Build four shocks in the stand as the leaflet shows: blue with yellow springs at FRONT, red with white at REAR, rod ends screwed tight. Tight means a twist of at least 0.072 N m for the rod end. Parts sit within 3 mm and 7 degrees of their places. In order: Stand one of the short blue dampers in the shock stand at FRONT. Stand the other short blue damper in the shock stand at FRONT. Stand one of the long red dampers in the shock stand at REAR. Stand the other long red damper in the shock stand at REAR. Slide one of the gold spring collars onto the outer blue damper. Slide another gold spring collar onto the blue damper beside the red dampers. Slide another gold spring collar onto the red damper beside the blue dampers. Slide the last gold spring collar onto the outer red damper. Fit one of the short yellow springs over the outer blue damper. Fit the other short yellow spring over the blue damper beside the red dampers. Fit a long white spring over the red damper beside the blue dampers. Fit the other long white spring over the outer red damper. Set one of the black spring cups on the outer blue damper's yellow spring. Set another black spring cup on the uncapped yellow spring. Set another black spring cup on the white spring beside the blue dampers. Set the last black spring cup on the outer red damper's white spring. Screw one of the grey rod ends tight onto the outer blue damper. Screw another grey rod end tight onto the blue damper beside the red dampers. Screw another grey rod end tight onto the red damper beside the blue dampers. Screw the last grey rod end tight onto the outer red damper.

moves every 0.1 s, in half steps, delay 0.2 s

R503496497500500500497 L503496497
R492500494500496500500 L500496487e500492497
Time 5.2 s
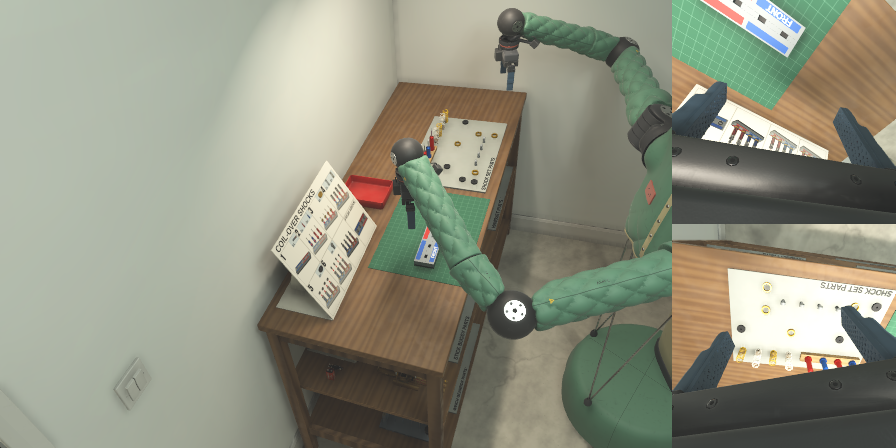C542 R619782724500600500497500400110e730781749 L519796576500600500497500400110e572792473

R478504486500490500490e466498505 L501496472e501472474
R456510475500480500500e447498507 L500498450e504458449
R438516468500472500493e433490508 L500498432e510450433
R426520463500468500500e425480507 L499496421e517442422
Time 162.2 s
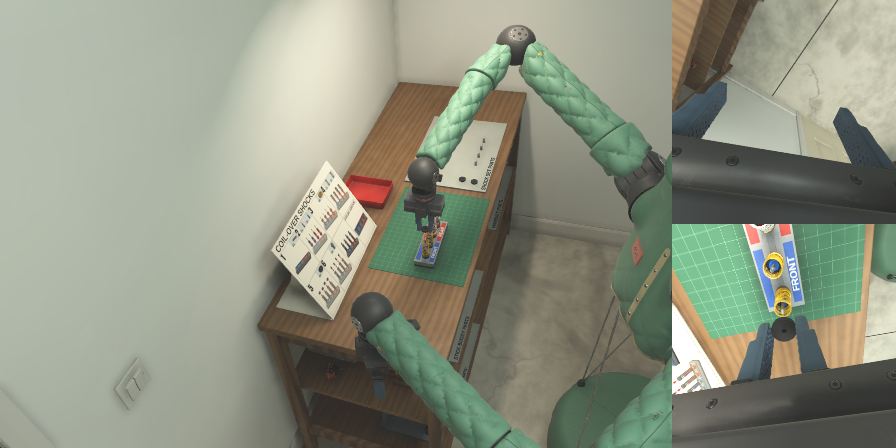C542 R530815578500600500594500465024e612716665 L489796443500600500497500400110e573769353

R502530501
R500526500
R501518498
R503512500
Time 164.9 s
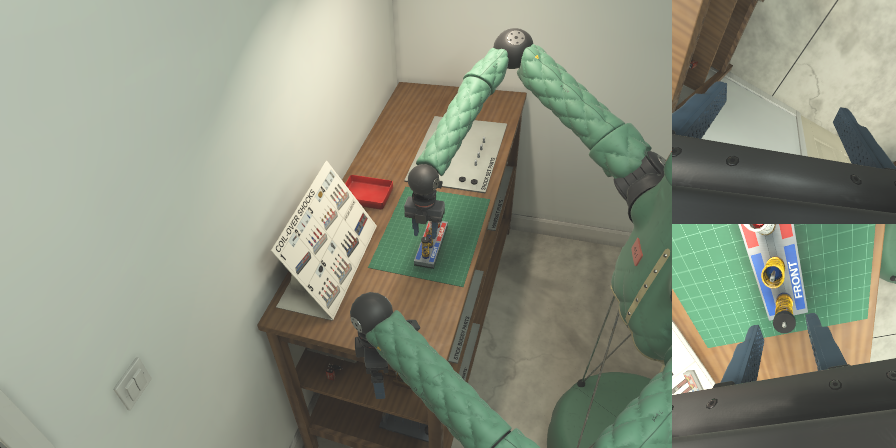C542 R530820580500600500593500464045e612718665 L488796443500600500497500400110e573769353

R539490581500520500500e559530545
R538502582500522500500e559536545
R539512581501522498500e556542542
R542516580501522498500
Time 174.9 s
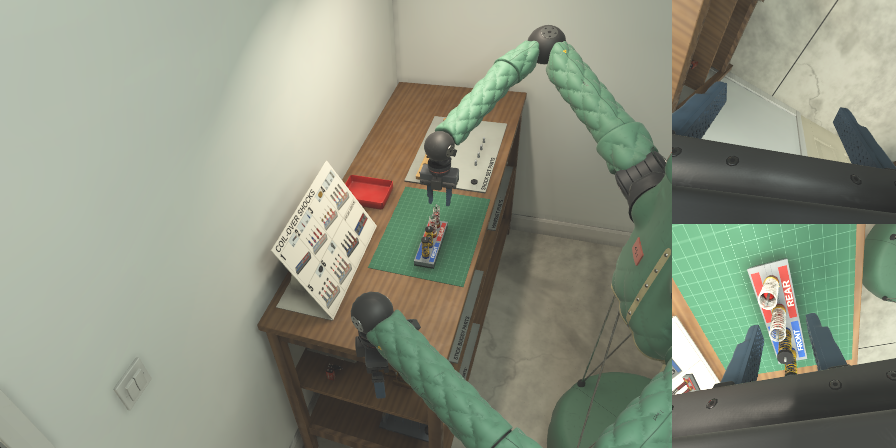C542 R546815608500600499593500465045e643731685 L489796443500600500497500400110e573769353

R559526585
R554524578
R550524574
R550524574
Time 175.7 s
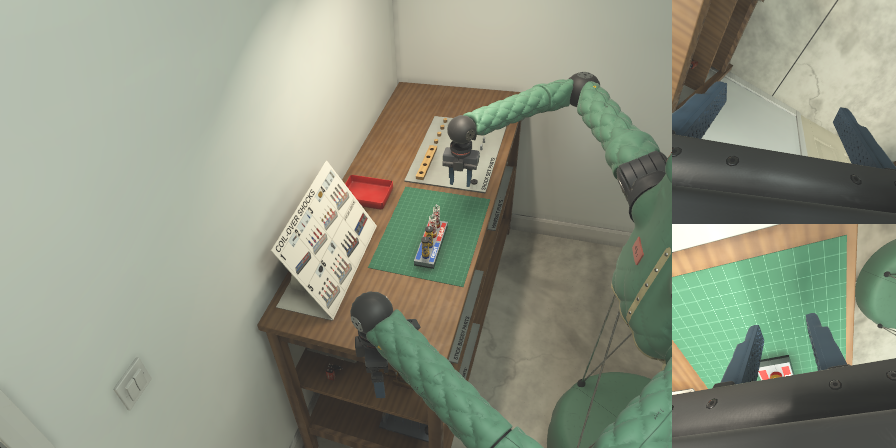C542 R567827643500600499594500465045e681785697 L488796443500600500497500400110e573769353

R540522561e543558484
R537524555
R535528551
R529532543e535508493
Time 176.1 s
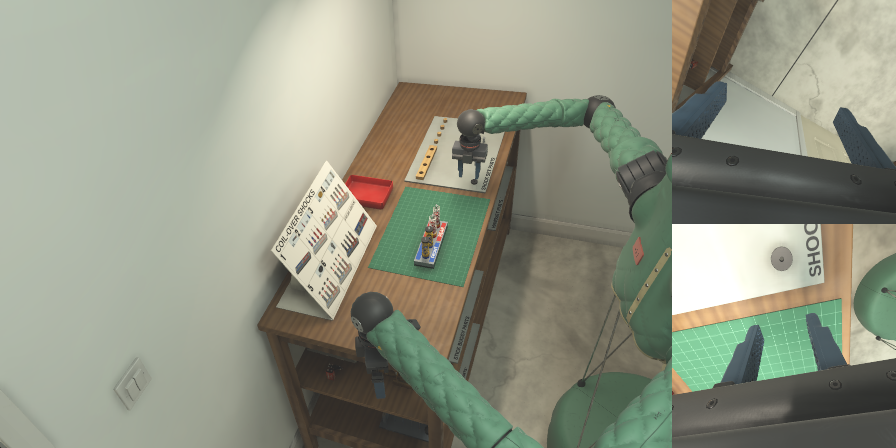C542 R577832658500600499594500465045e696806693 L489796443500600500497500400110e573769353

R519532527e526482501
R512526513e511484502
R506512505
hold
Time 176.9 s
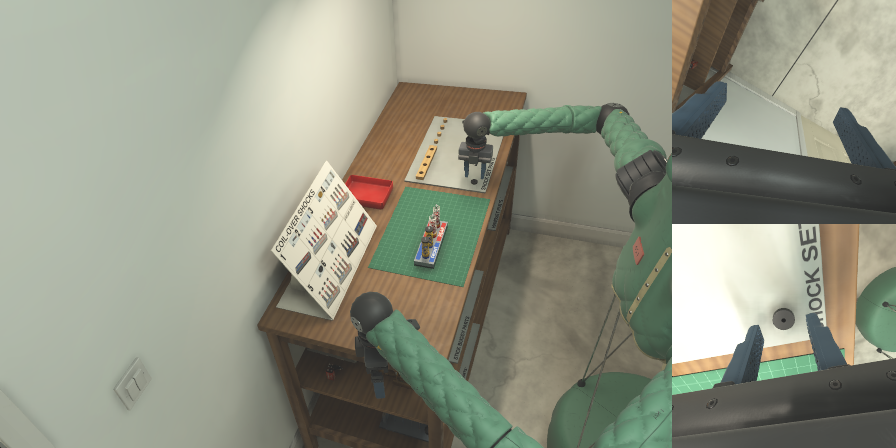C542 R584842668500600500594500465045e706811690 L488796443500600500497500400110e573769353

R501528496
R503520497
hold
hold
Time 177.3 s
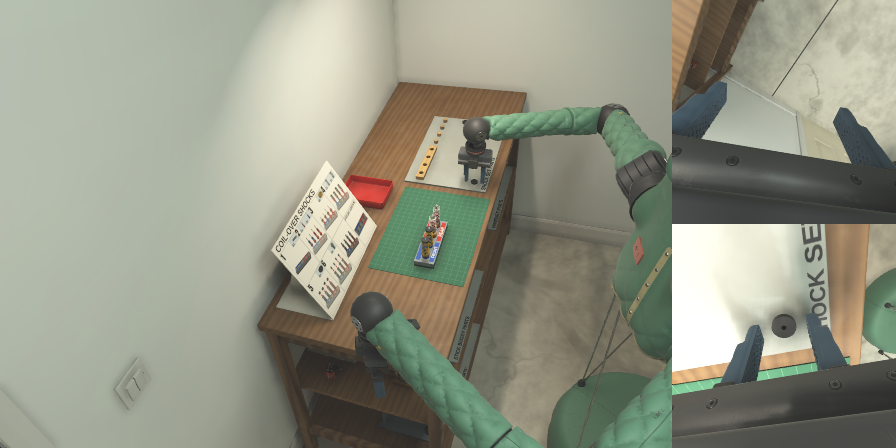C542 R583847668500600500593500465045e706812689 L488796443500600500497500400110e573769353

R501496498500500500460
R501498498500500500460
R501498498500500500460
hold
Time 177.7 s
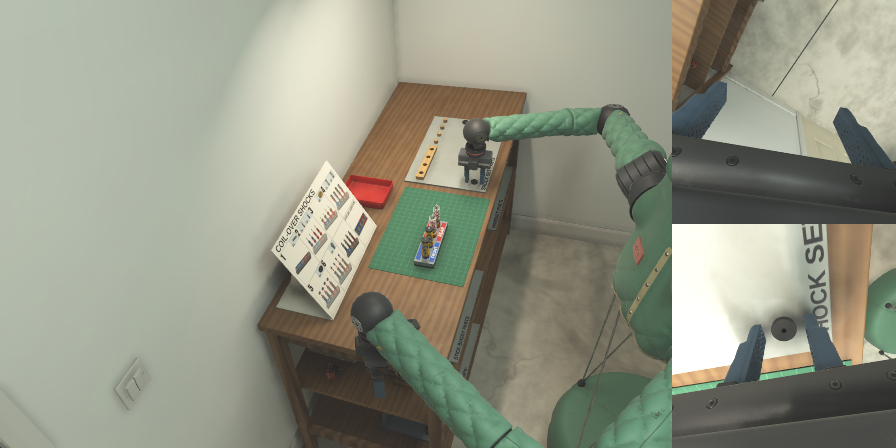C542 R583848668500600500593500464030e707812689 L489796443500600500497500400110e573769353

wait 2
R500480494
R496464489
R488456477
R479456463
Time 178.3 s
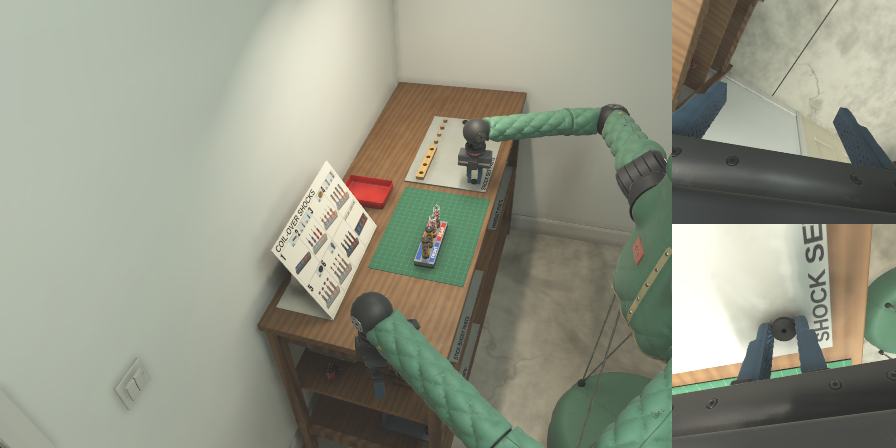C542 R583847668500600500593499464024e706812690 L488796443500600500497500400110e573769353

R472464455
R471468451e446436523
R464466443e440420525
R459464434
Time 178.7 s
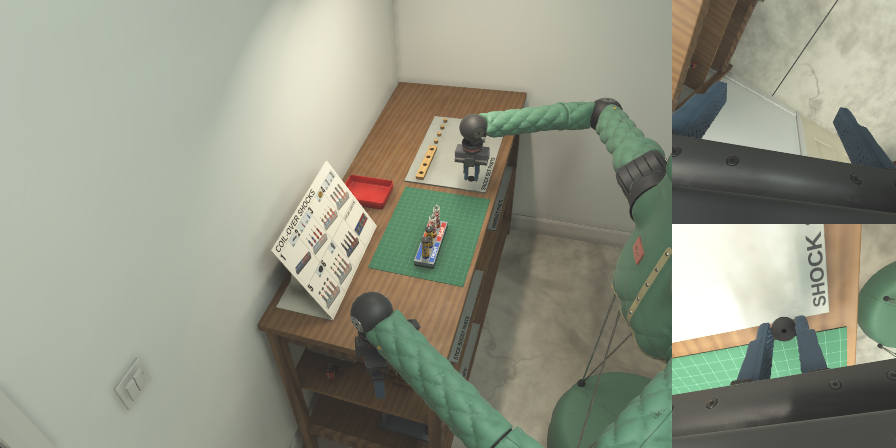C542 R579839661501600500593499464024e699805692 L488796443500600500497500400110e573769353

R455460427
R451456422
R450456420
R451458422
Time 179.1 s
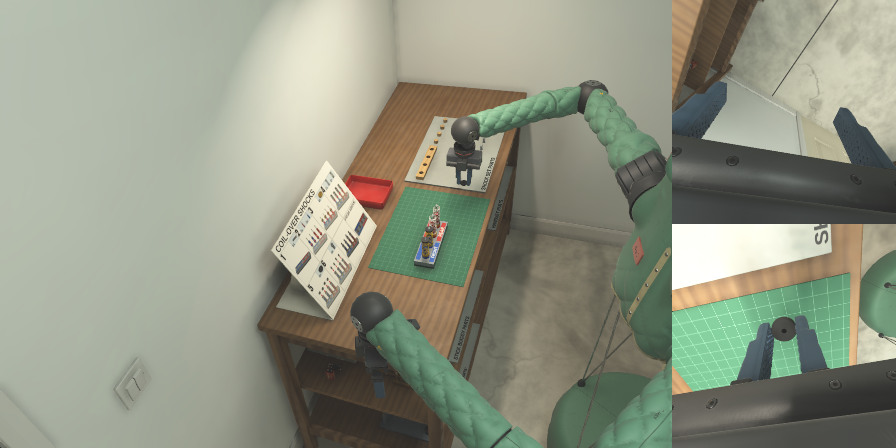C542 R569832647501600500593499464024e685787697 L488796443500600500497500400110e573769353

R448456419e400368485
R448456419e396376474
R448458419
R452458424
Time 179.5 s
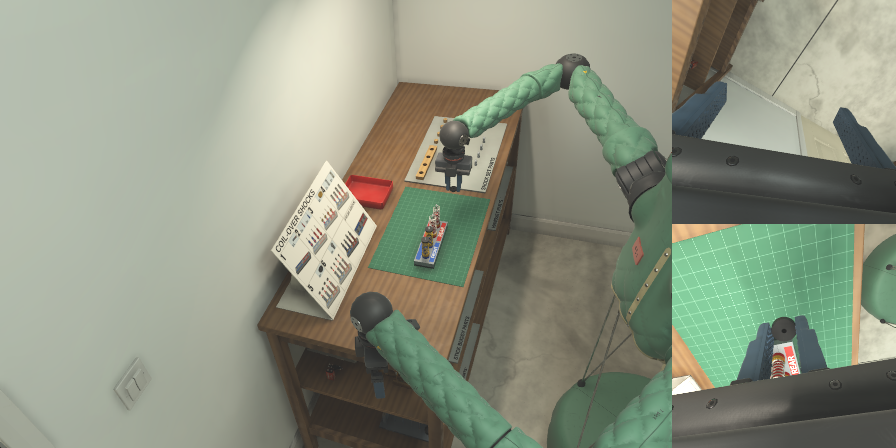C542 R558823630501600500593499464024e665760696 L488796443500600500497500400110e573769353

R461464435
R469470447
R475476458
R479480463
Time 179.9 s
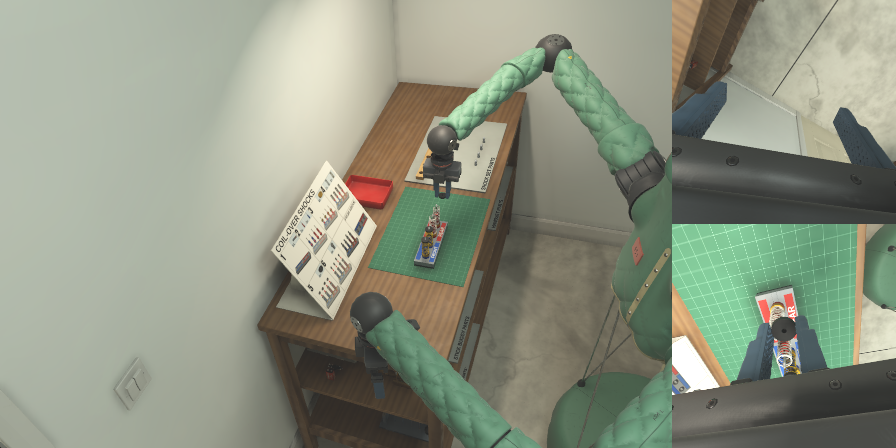C542 R547815614501600500593499464024e647739689 L488796443500600500497500400110e573769353

R479484466e450476476
R479486466e450480476
R482496469e454476474
R488504474e461480477
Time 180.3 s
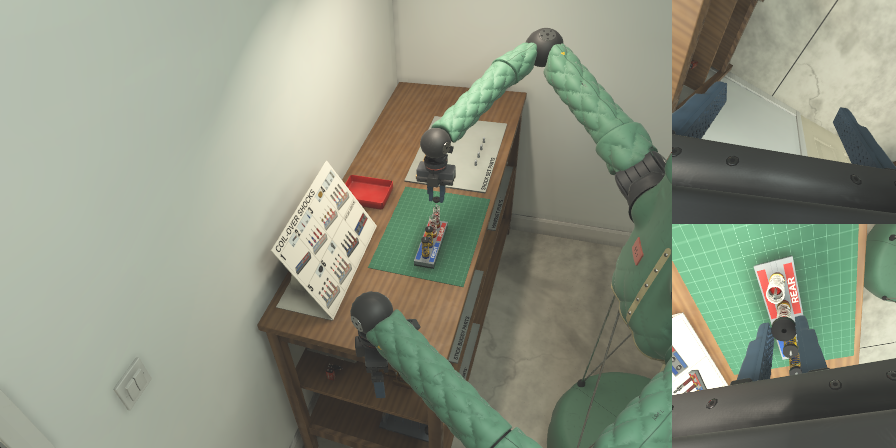C542 R542812607501600500593499464024e638731684 L489796443500600500497500400110e573769353

R495502485
hold
hold
hold
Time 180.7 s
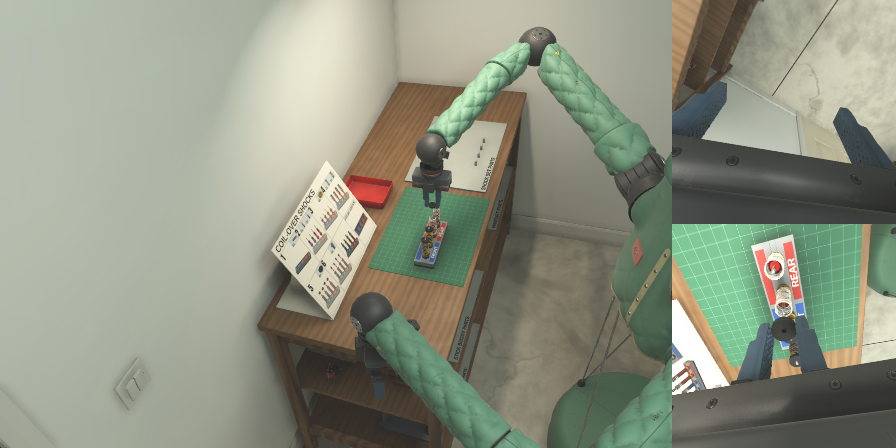C542 R538812601501600500593499465024e633728681 L488796443500600500497500400110e573769353

hold
R501512498
R503526500
R503530500
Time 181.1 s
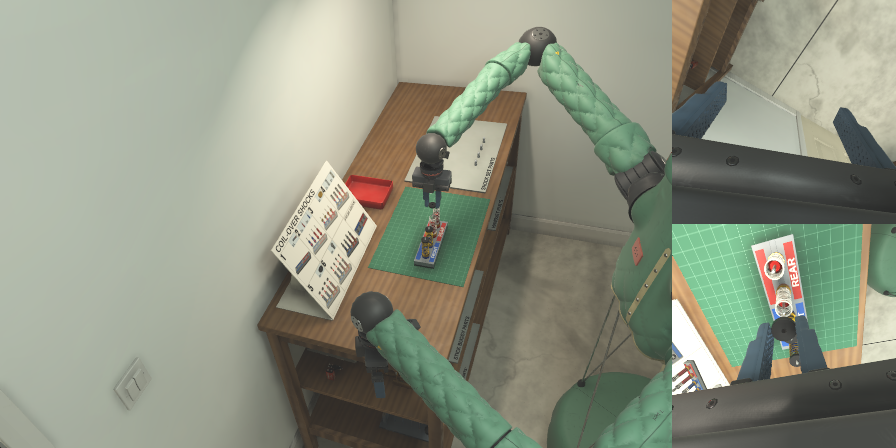C542 R538812601500600500593499464024e633728681 L489796443500600500497500400110e573769353

R504526498
R503518497
R501510498
R503510500
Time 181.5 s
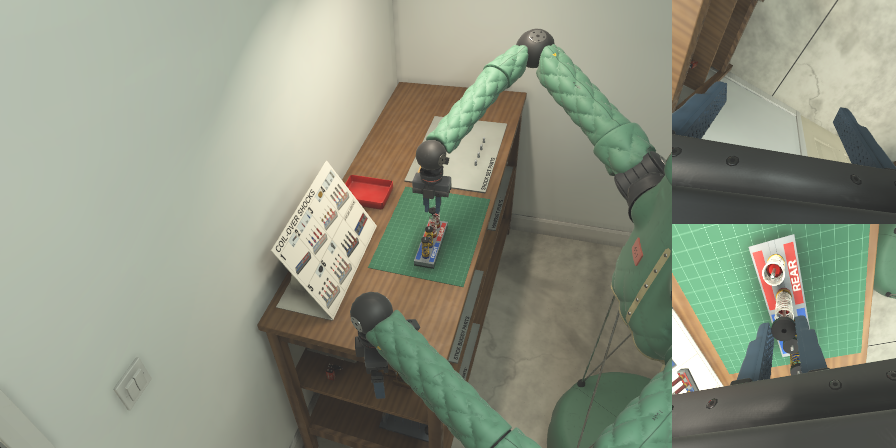C542 R538819601501600500593499464024e631729681 L488796443500600500497500400110e573769353

R504512498
R503514497
R503514497
hold
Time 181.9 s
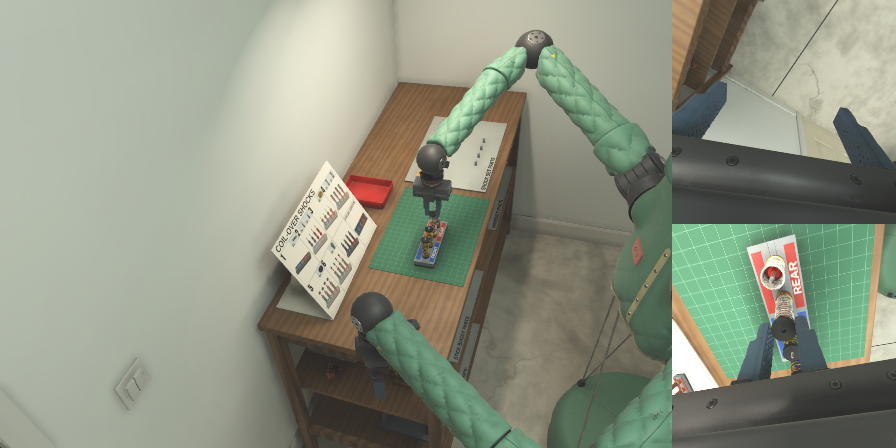C542 R538822601500600500593500464024e630730681 L489796443500600500497500400110e573769353

R503500500
hold
hold
R501500498502500501521
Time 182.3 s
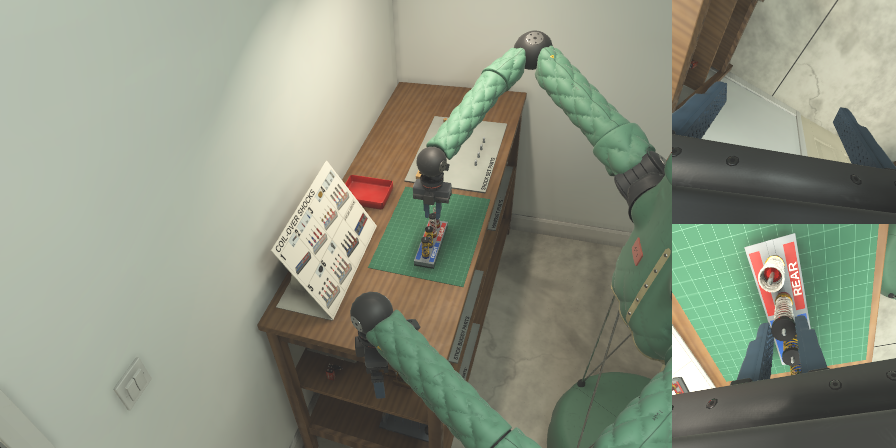C542 R538824601500600500593500464024e630730680 L488796443500600500497500400110e573769353

hold
hold
hold
hold
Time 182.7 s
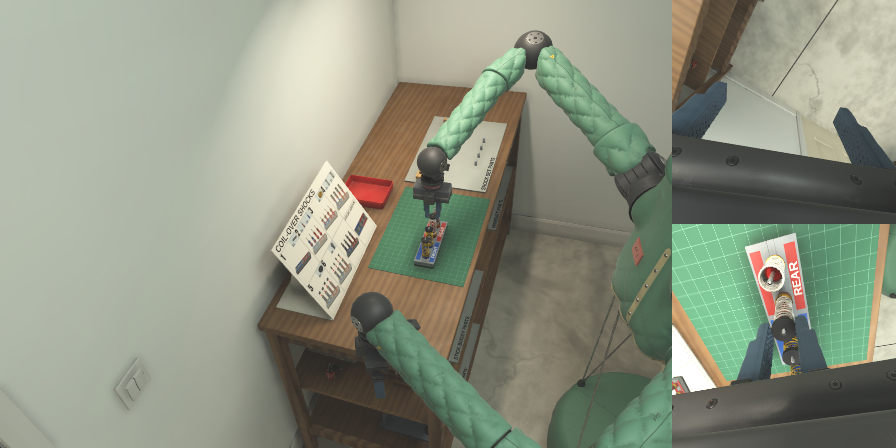C542 R538824601500600500593500464024e630730680 L489796443500600500497500400110e573769353

hold
hold
hold
hold
R505478504
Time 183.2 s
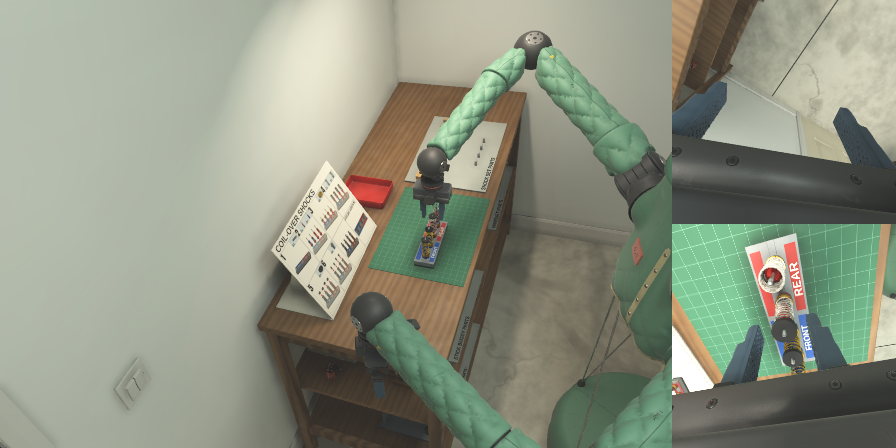C542 R538824601500600500593500464045e630730680 L489796443500600500497500400110e573769353

R507464511e505502504
R512468526
R518480544
R520490551
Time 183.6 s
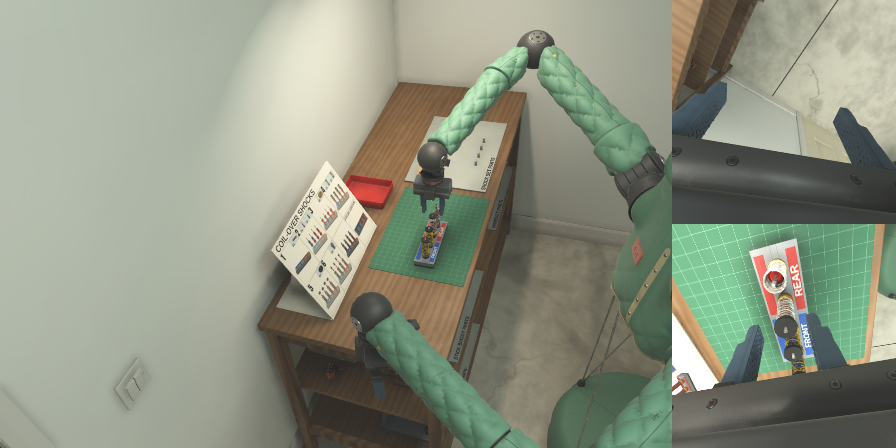C542 R539820603500600500593500465045e632731682 L488796443500600500497500400110e573769353

R521500555
R522502566
R527504579e552556529
R532506588
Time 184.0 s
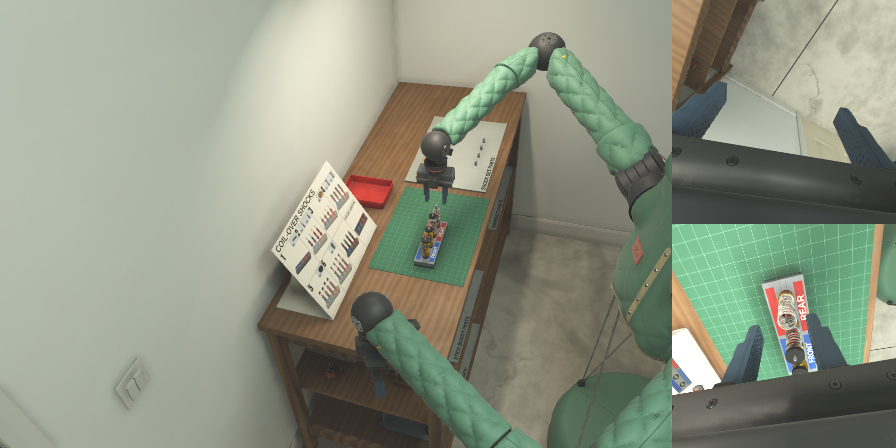C542 R543819615500600500594500465045e642737687 L489796443500600500497500400110e573769353

R538510601
R537508605
R535508604
R535510601
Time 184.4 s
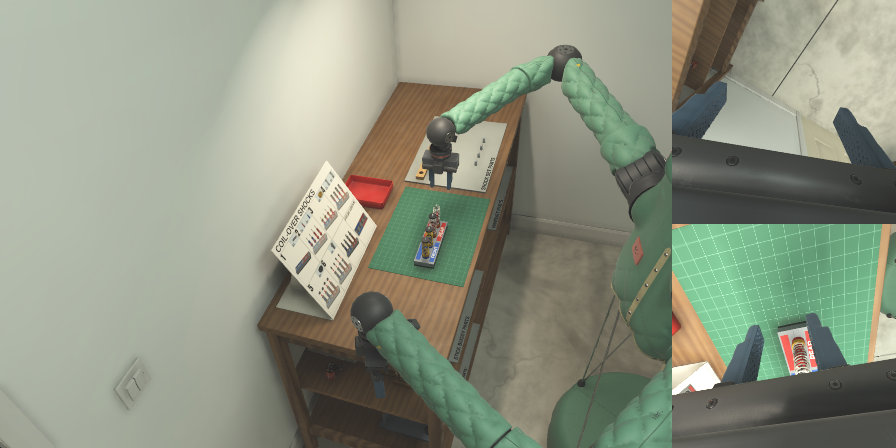C542 R550821636500600500593500465045e660753695 L489796443500600500497500400110e573769353

R537508605
R537508605
R537508605
R536508602e536558494
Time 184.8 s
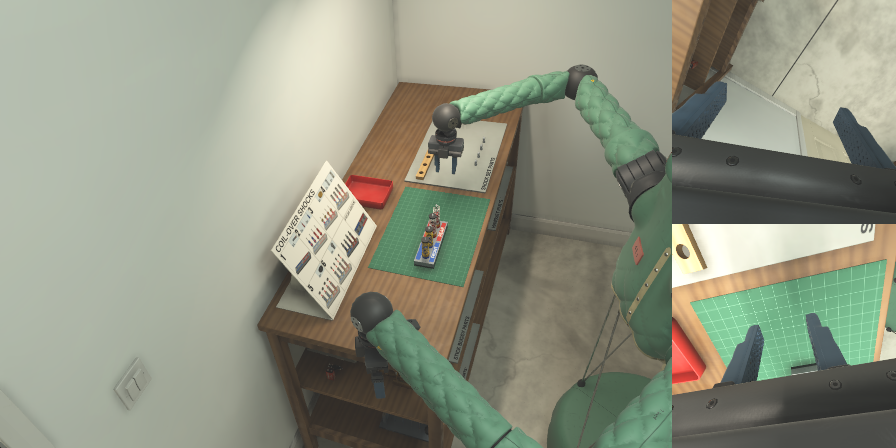C542 R557824659500600499593500465045e676775698 L488796443500600500497500400110e573769353

R537508605e536542494
R535506604e529536493
R535506604e522536493
R535506604e516528493
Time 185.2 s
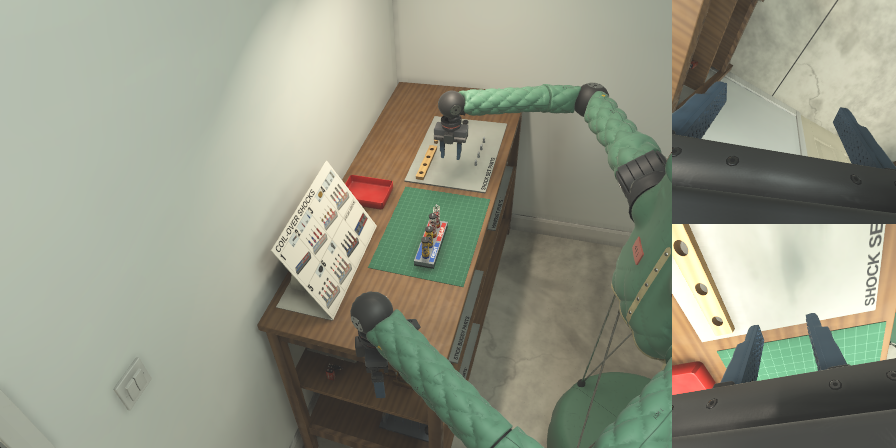C542 R565827682500600499593500465045e688793696 L489796443500600500497500400110e573769353

R535506604e517514496
R535506604
R535506604
R535504601
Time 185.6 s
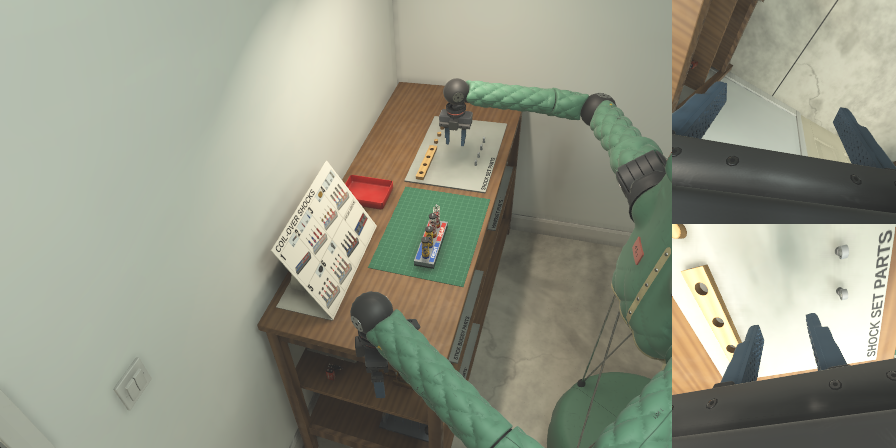C542 R572829706500600499593500464045e695802694 L489796443500600500497500400110e573769353

R534504602
R534506602e496484505
R534506602
R532504595
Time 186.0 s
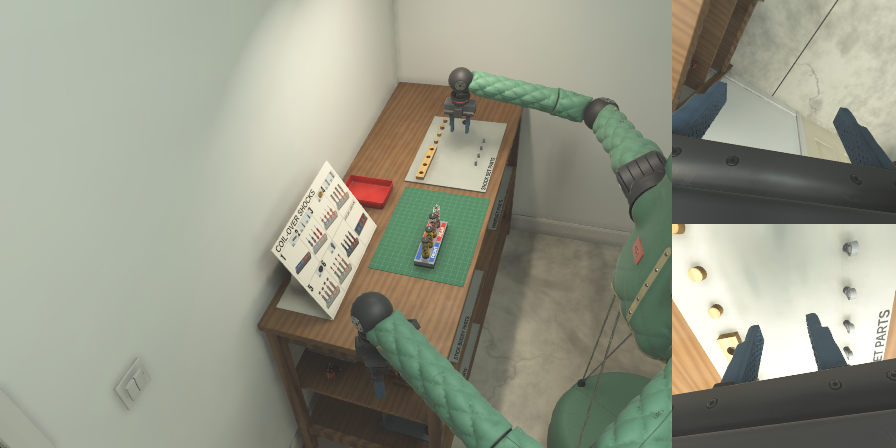C542 R580832728500600499594500465045e698806693 L489796443500600500497500400110e573769353

R528502584
R526502577
R524504568
R520508562e481470510
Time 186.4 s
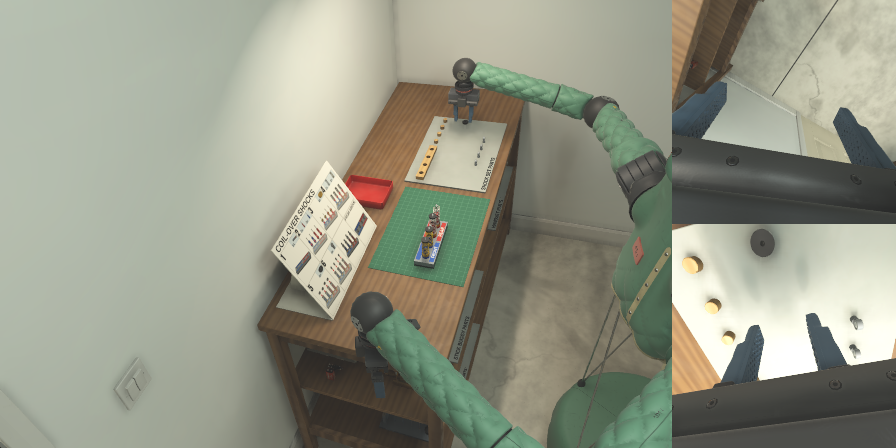C542 R587834749500600499593500464045e698805693 L488796443500600500497500400110e573769353

R517516557
R516524543
R510528525
R505516510
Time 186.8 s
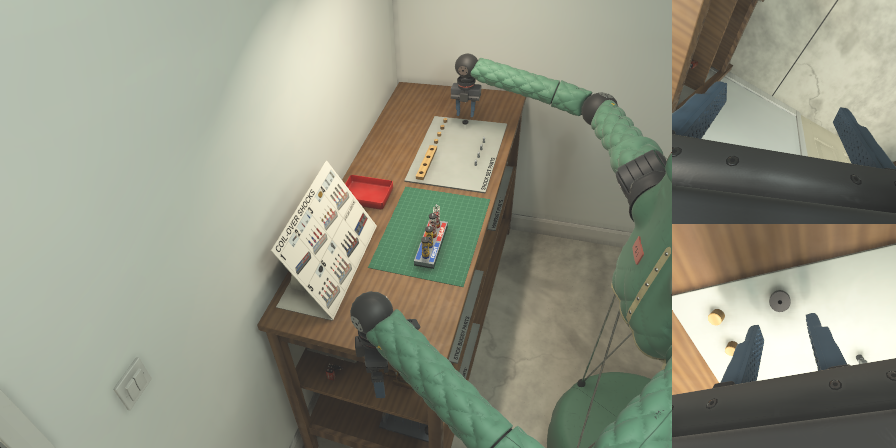C542 R591839762500600500593500464045e696802694 L488796443500600500497500400110e573769353

hold
hold
hold
R500512497
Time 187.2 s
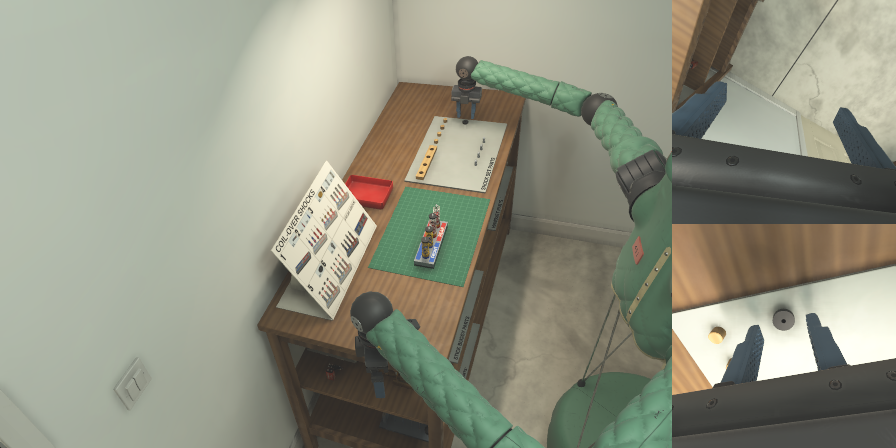C542 R592842765500600500593500465045e696802694 L488796443500600500497500400110e573769353

R500526497
R501526496
R501518496
hold
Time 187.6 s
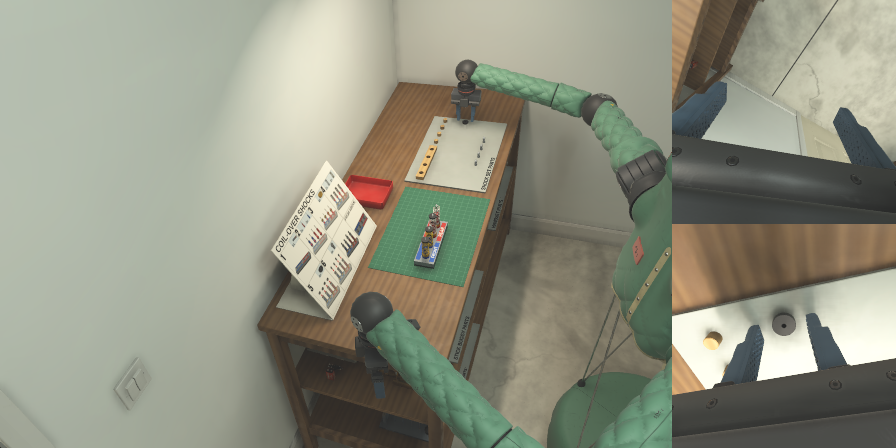C542 R591846765500600500593500464045e696803694 L488796443500600500497500400110e573769353

R503498497
R503496497500500500460
R503496497500500500460
R501496498500500500460
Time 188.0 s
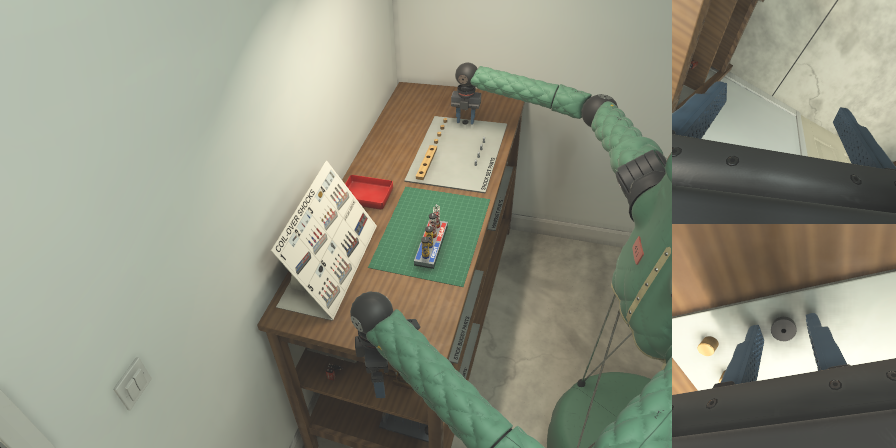C542 R591848764500600500593500464045e696803693 L488796443500600500497500400110e573769353

R501496498500500500476
hold
hold
R501476493
R499458486
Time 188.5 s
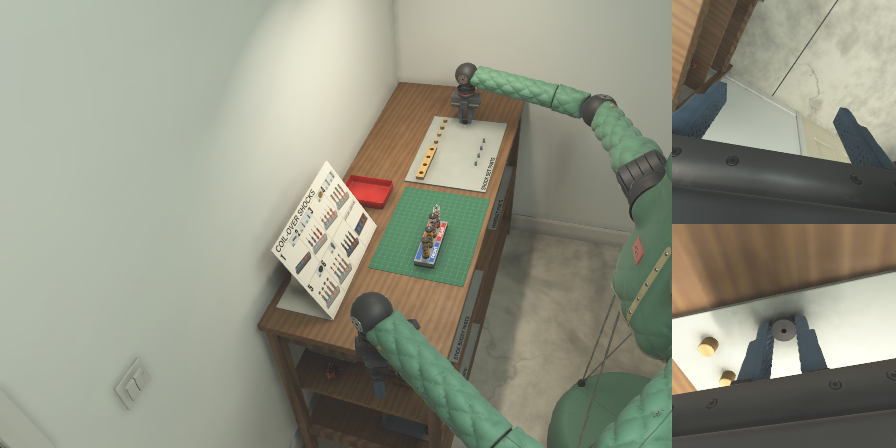C542 R591849765500600500593500464024e696803693 L488796443500600500497500400110e573769353

R493452468
R488454450e497488503
R482462438
R479470432
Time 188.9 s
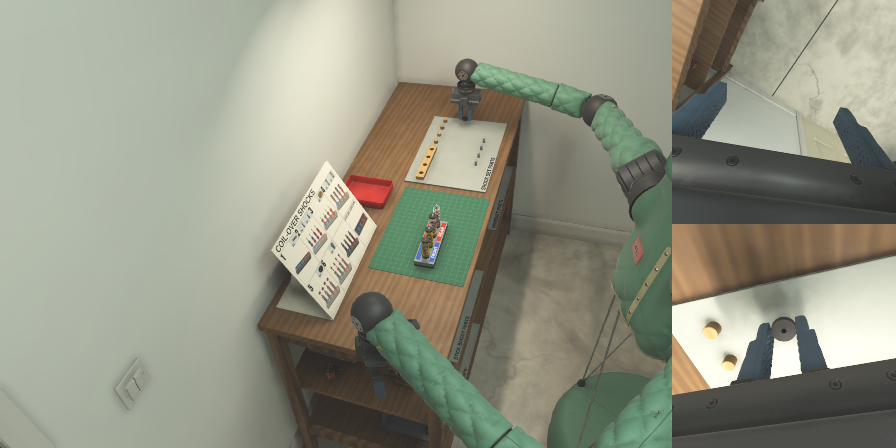C542 R591843763500600500593500464024e696804693 L488796443500600500497500400110e573769353

R477476425
R475478418
R473478408e495490503
R472476400
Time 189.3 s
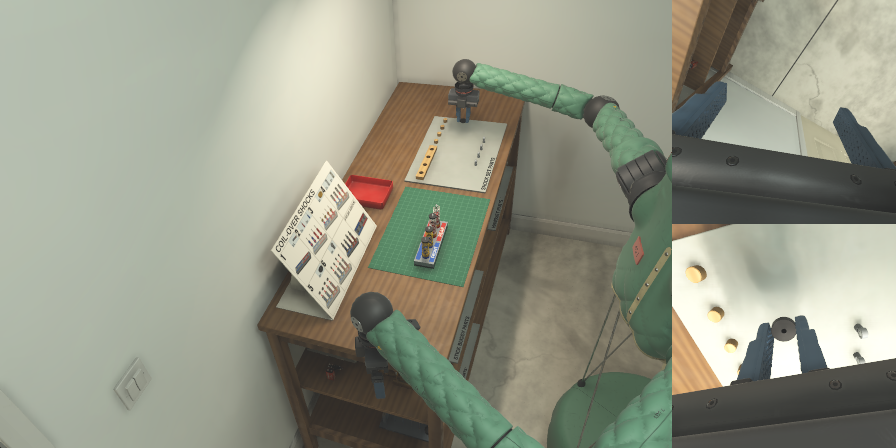C542 R586836749500600501593500464024e698805693 L488796443500600500497500400110e573769353

R471476399
R470478400
R470478400
R469476397e479472509
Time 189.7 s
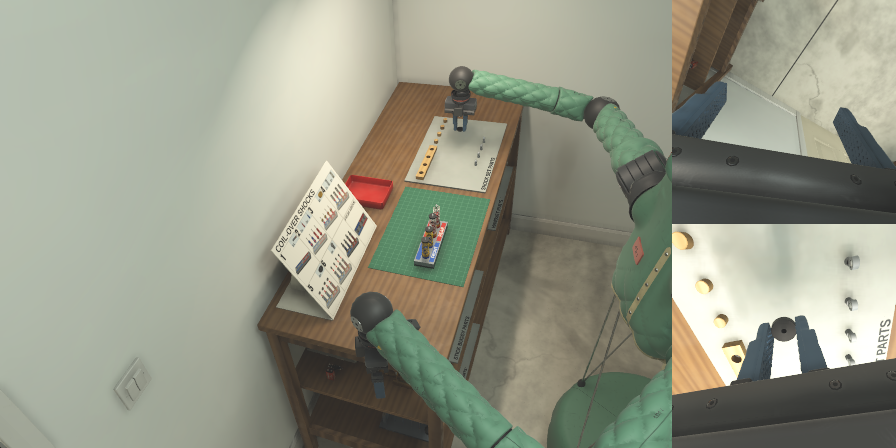C542 R579831726500600501593500464024e698805693 L489796443500600500497500400110e573769353

R469476397e474460512
R471476399
R470476400
R468474399
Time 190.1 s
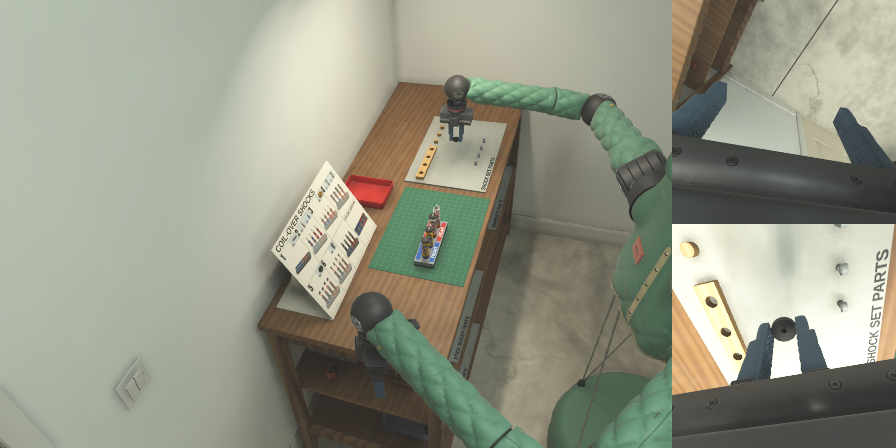C542 R572827704500600501593500464024e695802694 L488796443500600500497500400110e573769353

R469476397
R471476402
R470476400
R471476399
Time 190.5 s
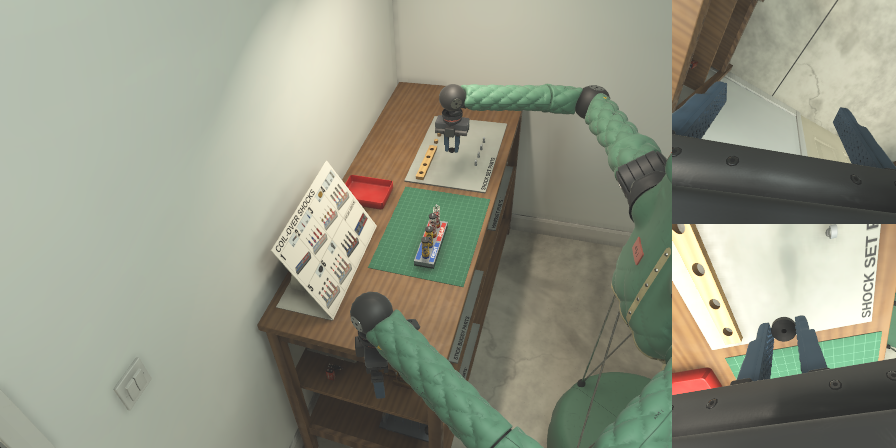C542 R565823682500600501593500464024e688794696 L488796443500600500497500400110e573769353

R471476399
R470476400
R470474400
R470474400e425392489
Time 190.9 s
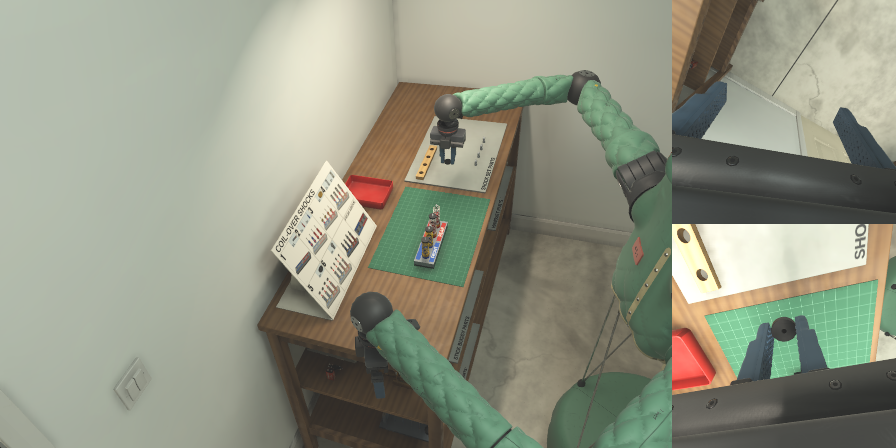C542 R558818661500600501593500464024e678778698 L488796443500600500497500400110e573769353

R471476402e421400482
R470478403e417402477
R473478414
R480482428
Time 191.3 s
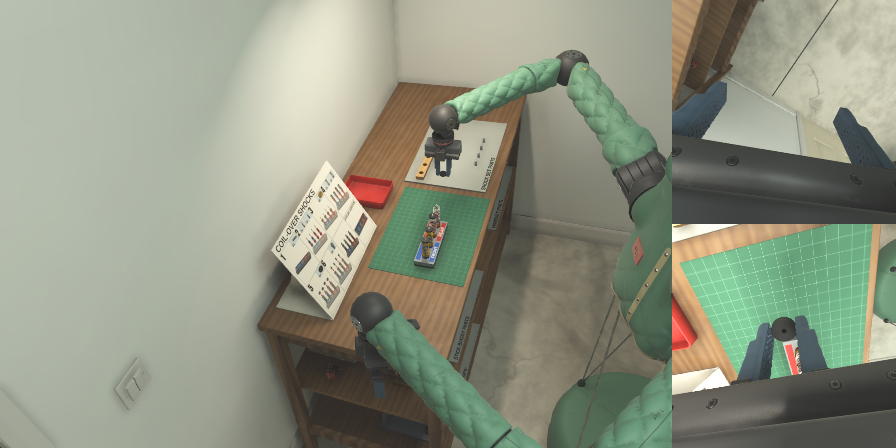C542 R551814639501600501593500464024e664757696 L488796443500600500497500400110e573769353

R483486443
R485488453
R490490457
R490494457
